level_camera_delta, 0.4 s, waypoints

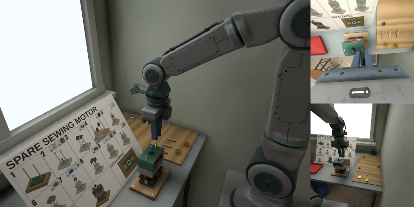R 9 434 569, 0 100 0, 46 0 89, 14. Base. Camera 626, 1 48 87, 100 -1 0

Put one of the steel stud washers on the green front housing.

R502522500500501500486 B499500500
